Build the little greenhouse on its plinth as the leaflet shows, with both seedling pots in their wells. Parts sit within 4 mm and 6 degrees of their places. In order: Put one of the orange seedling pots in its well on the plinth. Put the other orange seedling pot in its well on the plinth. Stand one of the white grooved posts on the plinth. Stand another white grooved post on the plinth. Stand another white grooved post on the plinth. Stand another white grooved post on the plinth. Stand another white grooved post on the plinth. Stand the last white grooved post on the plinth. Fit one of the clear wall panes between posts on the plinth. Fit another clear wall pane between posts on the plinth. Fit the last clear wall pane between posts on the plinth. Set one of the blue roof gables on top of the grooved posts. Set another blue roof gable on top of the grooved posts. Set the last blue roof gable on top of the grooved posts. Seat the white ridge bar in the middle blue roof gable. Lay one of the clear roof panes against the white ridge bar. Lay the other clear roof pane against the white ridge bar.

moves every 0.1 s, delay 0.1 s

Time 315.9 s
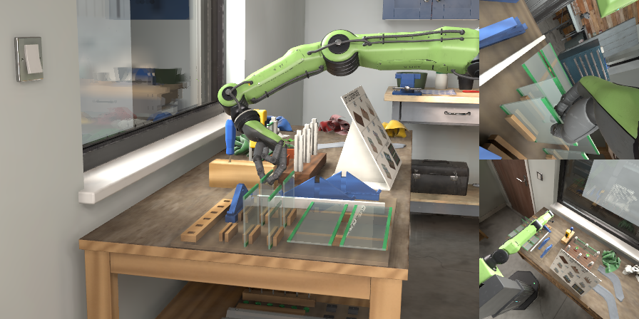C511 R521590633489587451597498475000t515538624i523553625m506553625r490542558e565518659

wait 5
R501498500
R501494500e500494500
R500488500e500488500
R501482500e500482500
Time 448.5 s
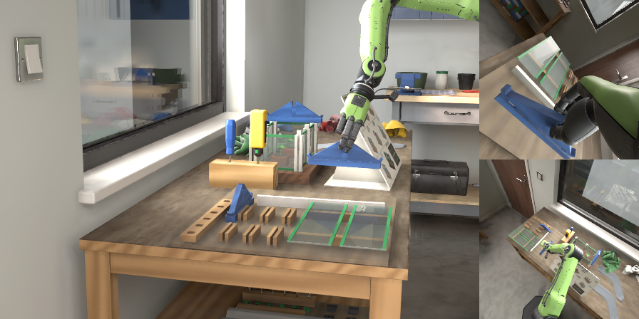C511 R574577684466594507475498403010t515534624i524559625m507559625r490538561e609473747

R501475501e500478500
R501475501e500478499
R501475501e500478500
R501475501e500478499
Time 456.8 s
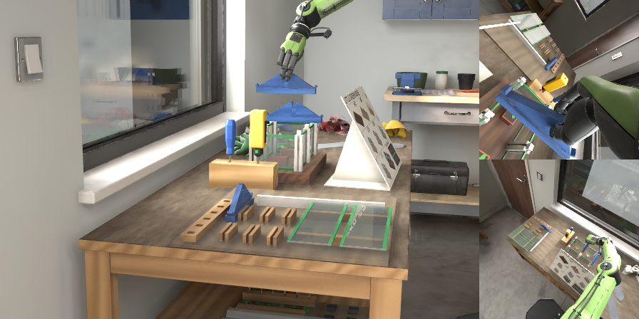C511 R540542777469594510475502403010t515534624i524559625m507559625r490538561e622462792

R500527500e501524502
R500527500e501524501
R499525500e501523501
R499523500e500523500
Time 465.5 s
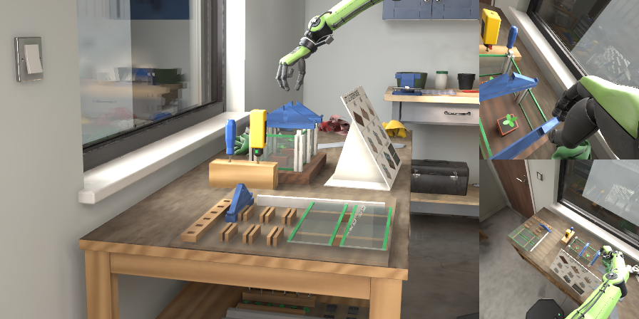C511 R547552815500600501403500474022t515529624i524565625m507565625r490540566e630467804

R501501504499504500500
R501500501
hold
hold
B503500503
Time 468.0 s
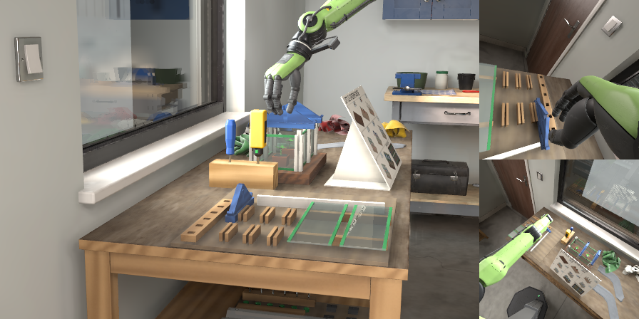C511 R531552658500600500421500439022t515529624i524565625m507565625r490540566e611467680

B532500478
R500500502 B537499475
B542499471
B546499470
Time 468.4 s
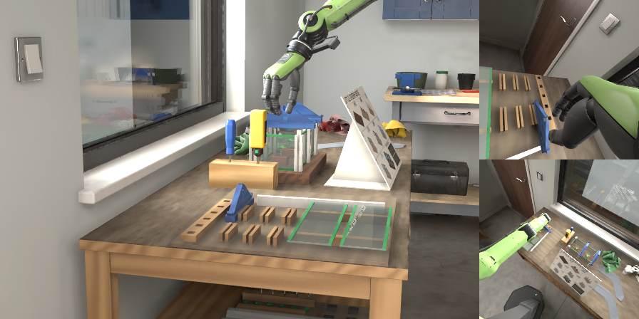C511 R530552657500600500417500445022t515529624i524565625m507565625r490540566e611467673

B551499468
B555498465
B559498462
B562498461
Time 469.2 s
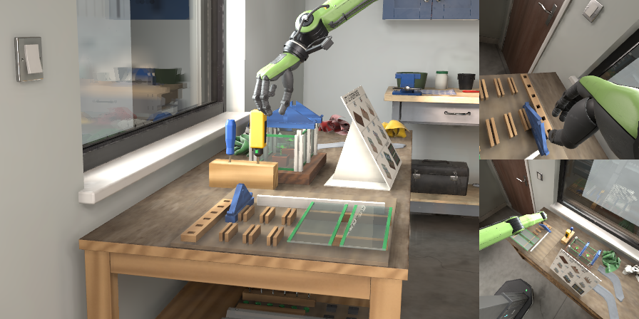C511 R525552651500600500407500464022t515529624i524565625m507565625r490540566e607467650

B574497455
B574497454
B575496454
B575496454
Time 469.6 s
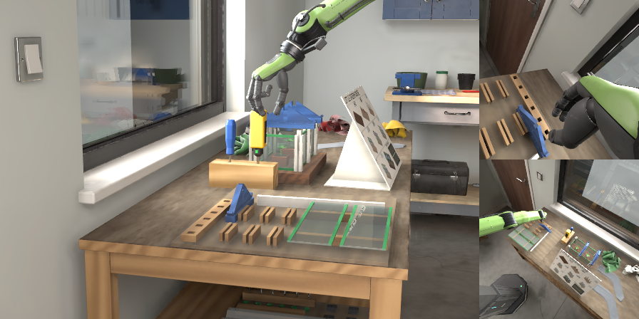C511 R521552649500600500403500477022t515529624i524565625m507565625r490540566e602467636

B574496455
B573497457
B572497457
B571497457
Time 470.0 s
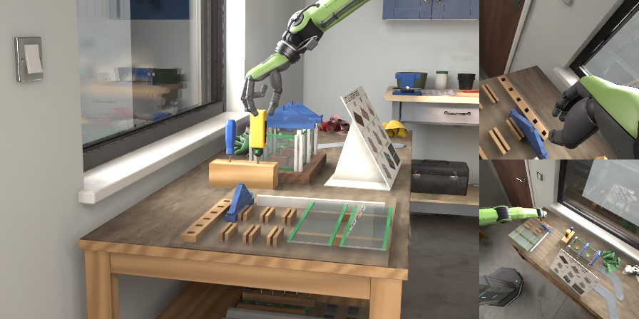C511 R516552646500600500400500491022t515529624i524565625m507565625r490540566e595467622

B568497458
B566497460
B563497462
B560497464
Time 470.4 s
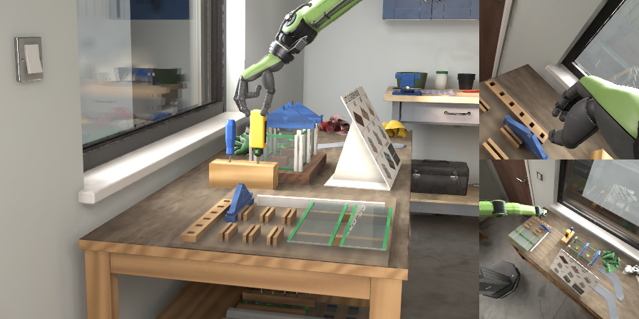C511 R513552646500600500400500504022t515529624i524565625m507565625r490540566e588467612

B556498467
B552498470
R500500500 B548498472
B544498474
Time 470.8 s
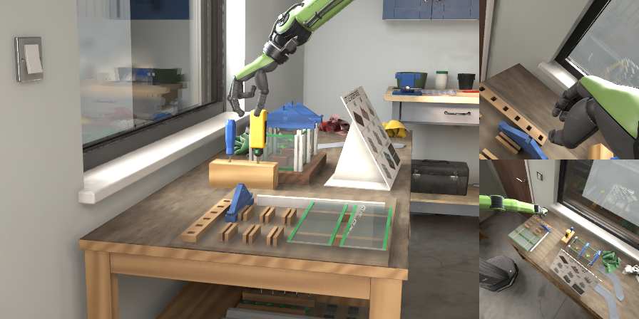C511 R509552645500600500401500514022t515529624i524565625m507565625r490540566e581467604

B539499477
B533499481
B528499483
R500499500 B523499486
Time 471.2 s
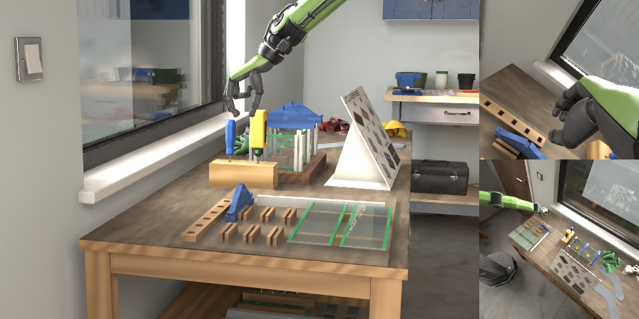C511 R506552644500600500402500521022t515529624i524565625m507565625r490540566e576467599

B517499490
R501500500 B511499494
B506499496
hold
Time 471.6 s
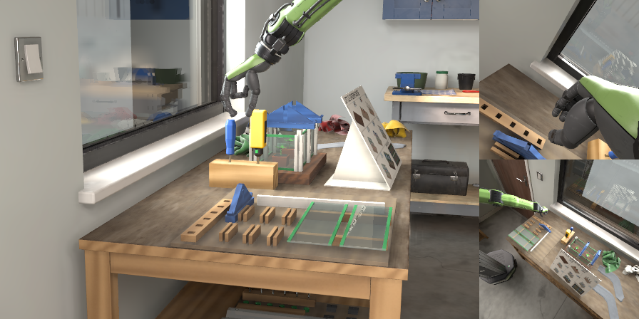C511 R505552643500600500403500523022t515529624i524565625m507565625r490540566e574467597

hold
R501498501 B500500500
R500491506500501500500
R499485511500502500500
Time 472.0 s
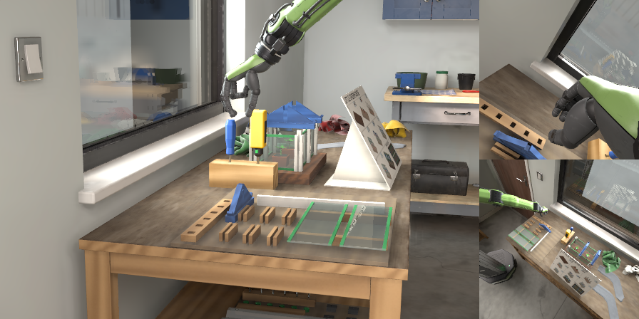C511 R505551644500600500403500523022t515529624i524565625m507565625r490540566e573467596

R499488508
hold
hold
hold
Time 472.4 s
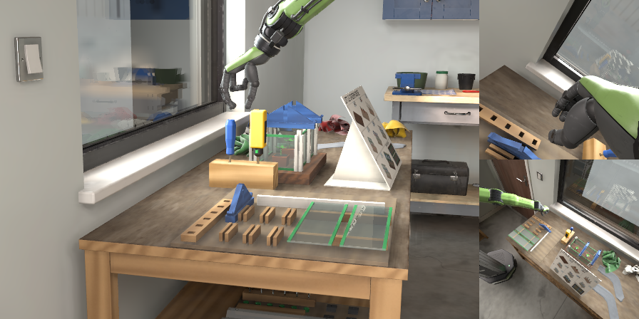C511 R504548646500600500403500525022t515529624i524565625m507565625r490540566e572466596

hold
R500503500e500503500
R500508500e500509500
R500515500e500515500
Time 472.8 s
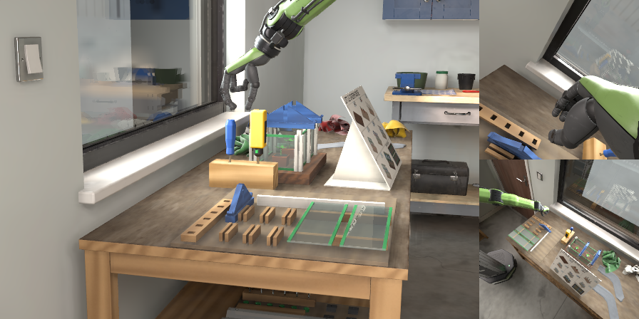C511 R504549647500600500403500525022t515529624i524565625m507565625r490540566e573468596

R500521500e500520500
R500526500e501523500
R500528500e501524500
R500526500e501524500
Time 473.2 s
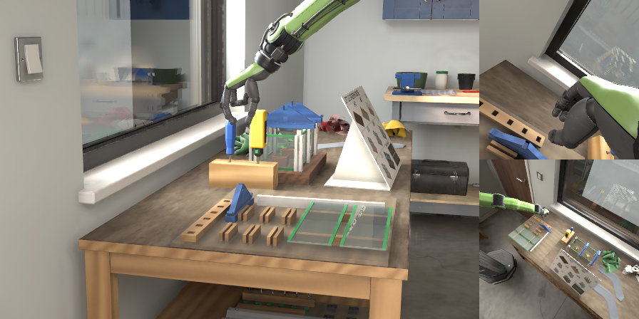C511 R505558646500600500403500525022t515529624i524565625m507565625r490540566e573475596

R499524501e501523500
R499522501e500522500
R499523501e500522500
R499523501e500522500
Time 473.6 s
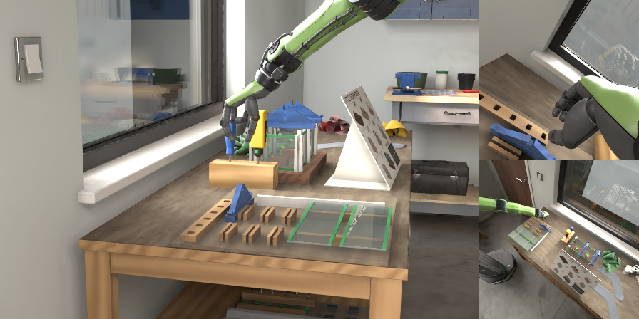C511 R505570646499600500403499525022t515529624i524565625m507565625r490540566e573488596

R500523501e500522500
R500523501e500522500
R500523501e500522500
R499523500e500522500
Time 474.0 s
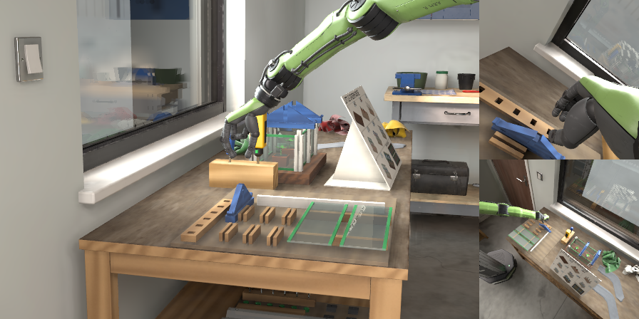C511 R505579646499600500403499525022t515529624i524565625m507565625r490540566e573495596

R499522500e500522500
R499519501e499521500
R499513501e499516500
R500506500
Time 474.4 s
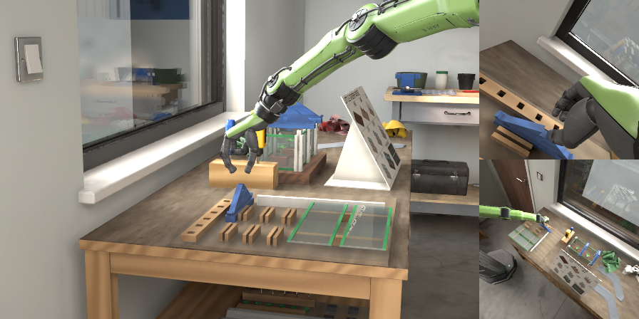C511 R504588647500600500403500525022t515529624i524565625m507565625r490540566e573507596

hold
hold
hold
hold
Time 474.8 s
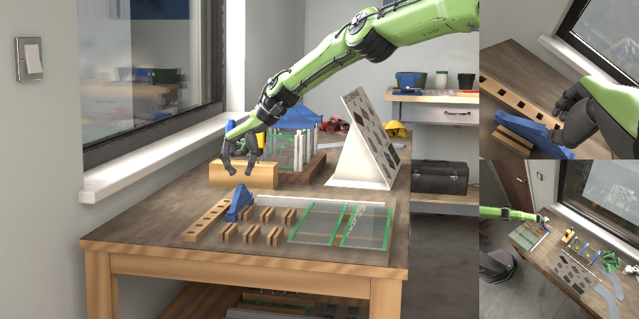C511 R505588647500600500403500525022t515529624i524565625m507565625r490540566e573507596

hold
R500503500e500503500
R500510500e500511500
R500519500e500519500
R500524500e500523500
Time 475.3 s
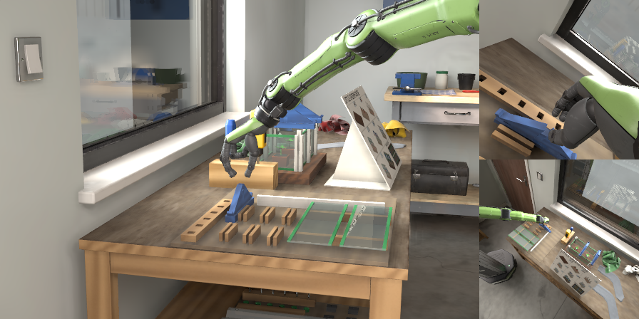C511 R505590647500600500403500525022t515529624i524565625m507565625r490540566e573509596

R499524500e500523500
R500520500e499521500
R500512500e500513500
hold
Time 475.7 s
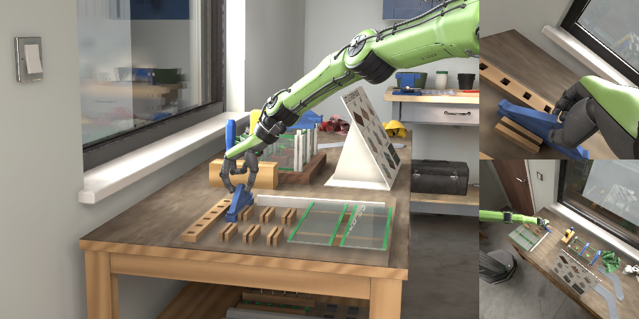C511 R504601647500600500403500525022t515529624i524565625m507565625r490540566e573520596

hold
hold
hold
hold
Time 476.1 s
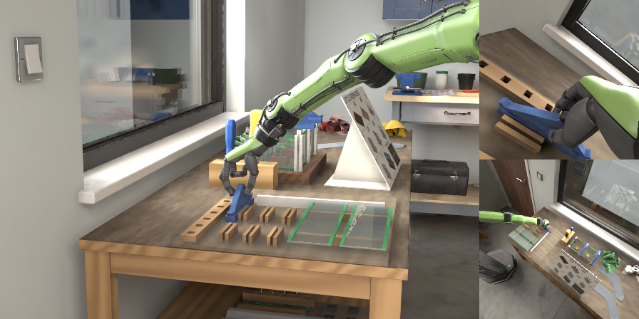C511 R504601647500600500403500525022t515529624i524565625m507565625r490540566e572520596

Rt500505500i500495500m500495500
hold
Rt500505500i500494500m500495500
Rt500505500i500494500m500495500
Rt501500500i500494500m500495500
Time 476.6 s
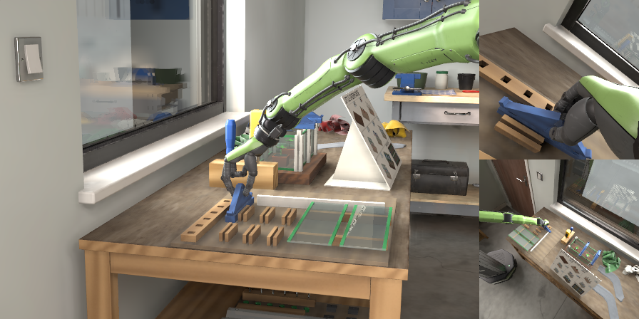C511 R504601647500600500403500525012t515533625i524559626m507560626r490540566e573520596

Ri500500499m500497500
Rt501507498i499498499m499499499
Rt501513496i499497498m499498498r500500497
Rt501514496i499495498m499497497
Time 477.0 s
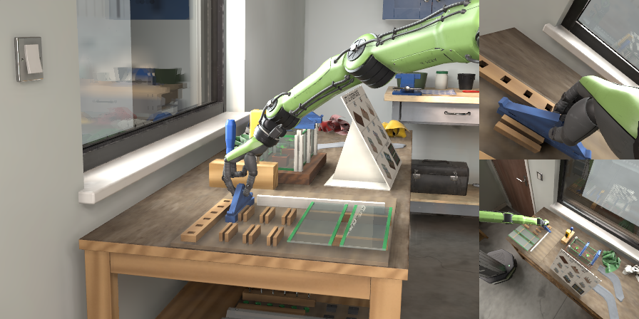C511 R504601647500600500403500525011t515533624i524559626m506559626r490540565e572520596

Rt501511497i499494498m500495498r500500497
Rr500500497
hold
Rr500500497
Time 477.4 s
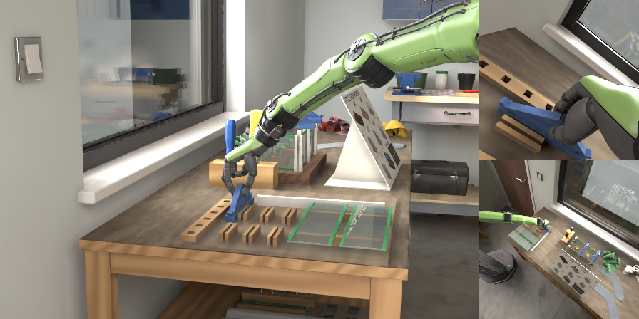C511 R504601647500600500403500525010t515534624i524558625m506559625r490540561e573520596

Rr500498500
Rr500499500
Rr500499501
Rr500499501
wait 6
R500499500
R500496500e500496500
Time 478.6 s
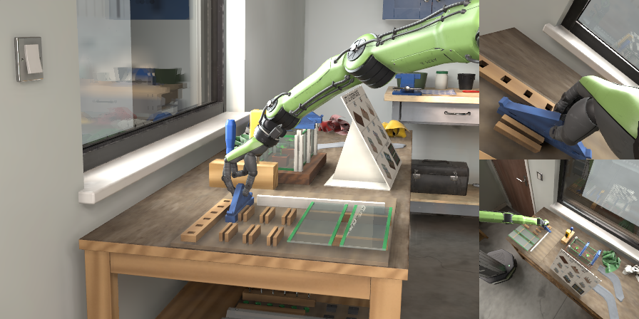C511 R504601647500600500403500525010t515534624i524558625m507559625r490538562e573520596

R500490499e500490500
R500484499e500484500
R501479499e500480500
R501475500e499477500
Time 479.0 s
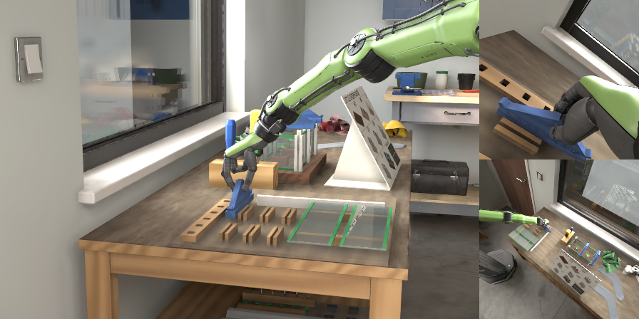C511 R504596647500600500403500525010t515534624i524558625m507559625r490538562e572514596

R501471500e498475500
R500472499e498476500
R500474499e499477500
R501477498e500478500
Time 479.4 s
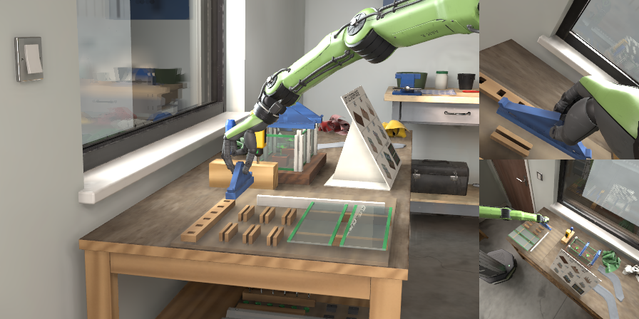C511 R504586647500600499403501525010t515534624i524558625m507559625r490538562e572506596

R502477499e500478500
R502478499e500478500
R501476499e499477500
R501476498e499477500
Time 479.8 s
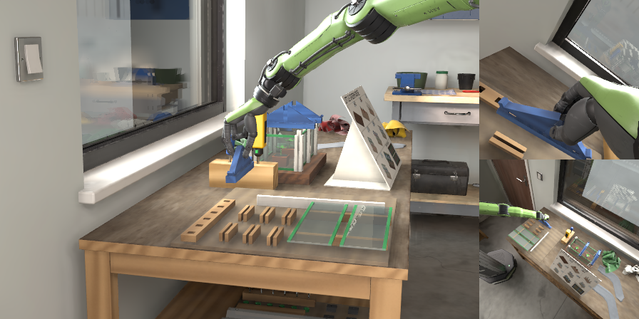C511 R504575647500600499403501525010t515534624i524558625m507559626r490538562e572493596

R501476499e499477500
R501476499e500477500
R501476499e500478500
R501475499e499477500
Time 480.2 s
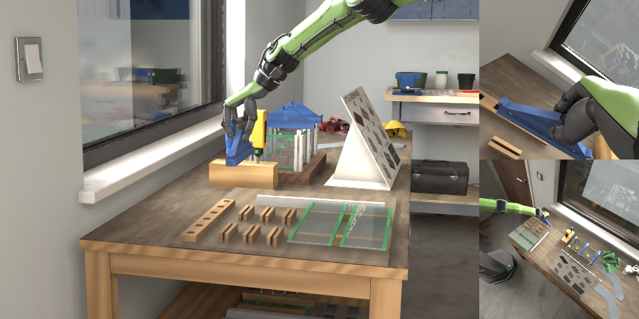C511 R504565647500600499403501525010t515534624i524558625m507559626r490538562e572483596

R501476499e500477500
R501476499e499477500
R501477498e500477500
R501479498e500478500
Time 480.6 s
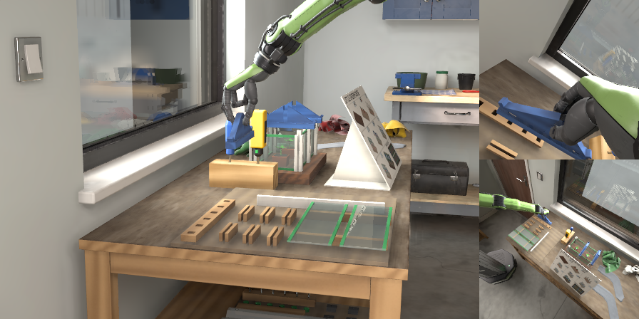C511 R504555647500600499403501525010t515534624i524558625m507559626r490538562e572473596

R501482499e501479500
R501487499e501485500
R501493500
R500498500
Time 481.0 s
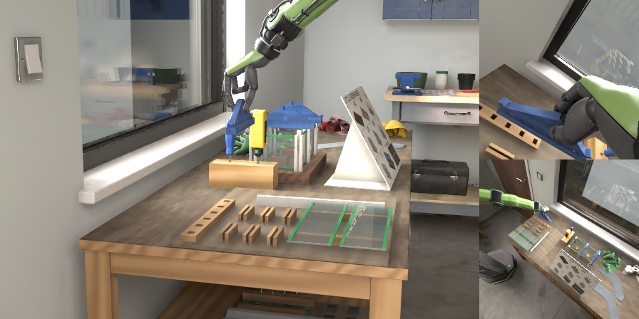C511 R505549646500600500403500525010t515534624i524558625m507559626r490538562e573467596

hold
hold
hold
hold
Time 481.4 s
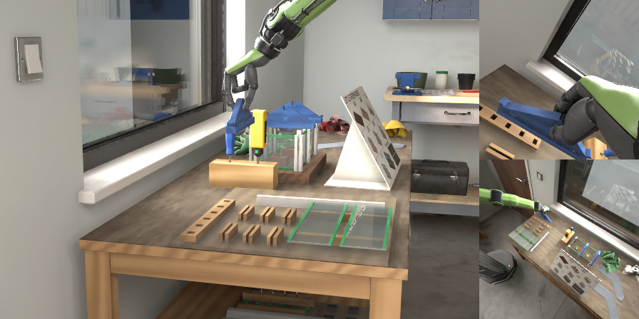C511 R504549647500600500403500525010t515534624i524558625m507559626r490538562e573467596

R498496494500496499500
R495494488499491498500
R493491483498487498500
R493490479498484498500
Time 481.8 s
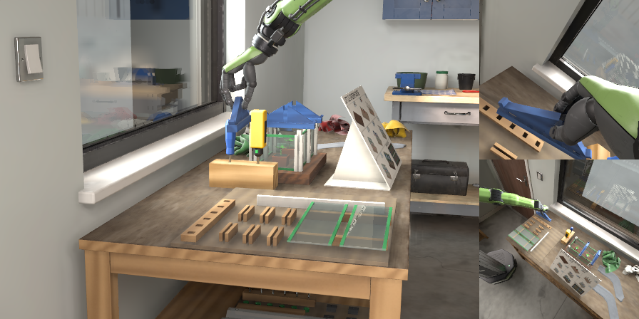C511 R503547642502600498401503514010t515534624i524558625m507559626r490538562e571466595

R494489478498483497500
R495488478498483497500
R495488480498484498500
R496489482498486499500
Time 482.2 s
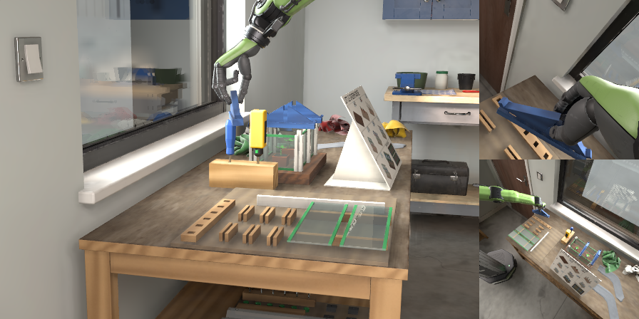C511 R500542633507600497401506488010t515534624i524558625m507559626r490538562e568464594

R497492486498489499500
R499494490499493499500
hold
R500498499500499500500
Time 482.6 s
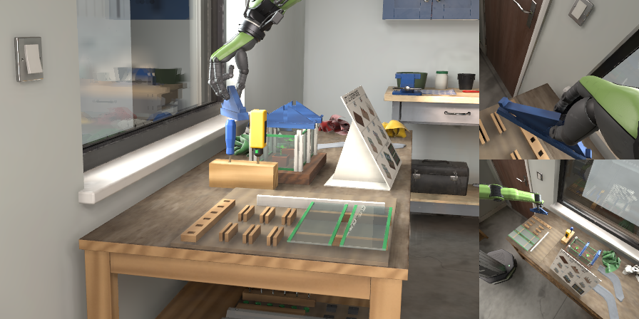C511 R499540629508600496403507477010t515534624i524558625m507559626r490538562e566463593

hold
hold
R501500499
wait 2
R500500499
hold
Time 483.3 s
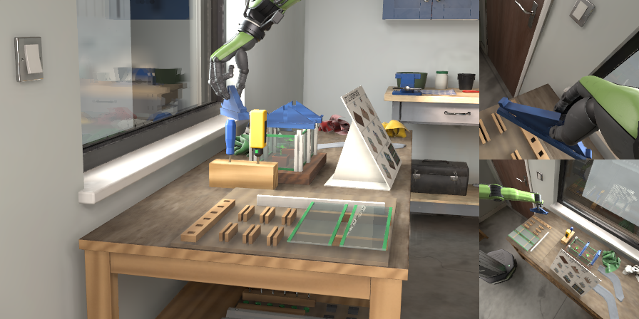C511 R499540629508600496403507477010t515534624i524558625m507559625r490538562e566463593

hold
hold
B499500501
B495500504
B489500508
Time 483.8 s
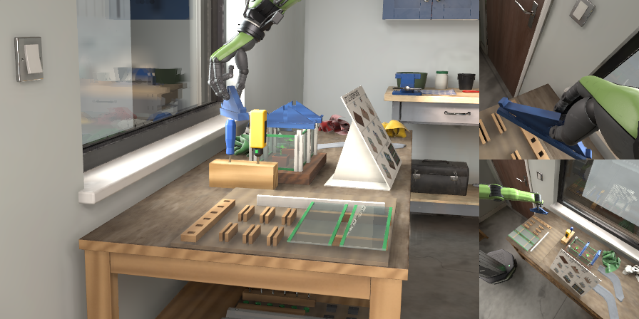C511 R499540628508600496403507476010t515534624i524558625m507559626r490538562e566463593

B482500513
B477500517
B471499521
R501499499 B465499525
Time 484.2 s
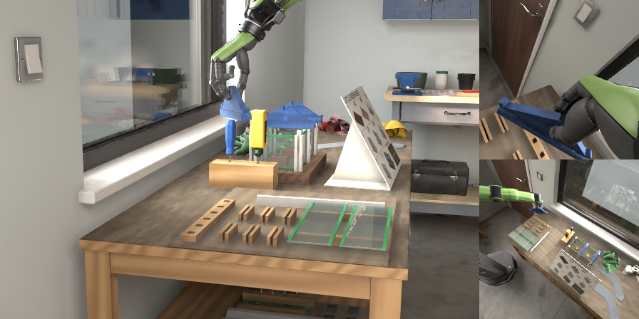C511 R500540627508600497404507472010t515534624i524558625m507559625r490538562e569463595

B460499527
B456499531
B451498535
B446498539
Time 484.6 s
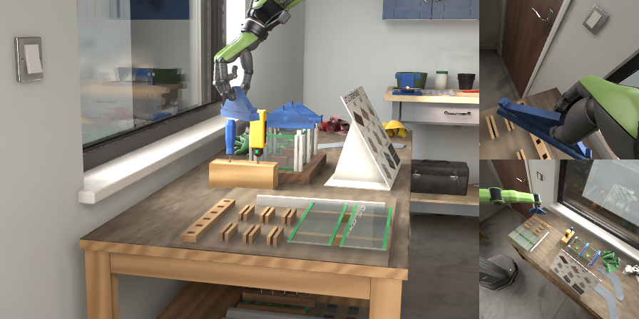C511 R503540625509600497408507463010t515534624i524558625m507559625r490538562e574463600

B442498541
R501500500 B439498543
B436497546
B433497549
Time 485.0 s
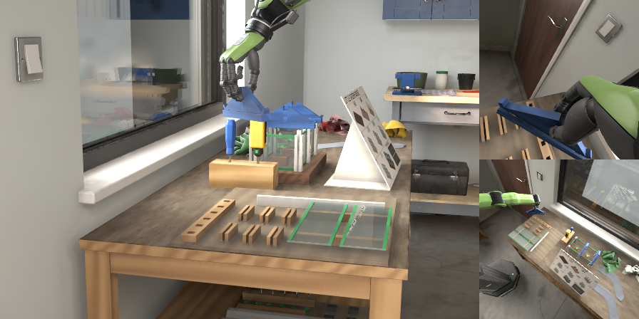C511 R507540622509600499413507451010t515534624i524558625m507559625r490538562e581463607

R500499500 B430497550
R500499500 B428497551
B427496552
B426496553
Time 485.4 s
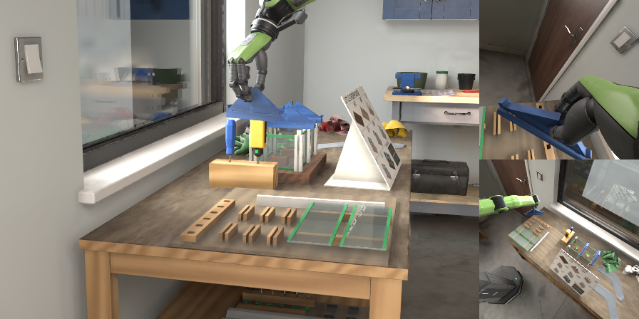C511 R512540620509600500422507438010t515534624i524558625m507559625r490538562e588463616

B426496552
B426496552
B425496553
B427496551
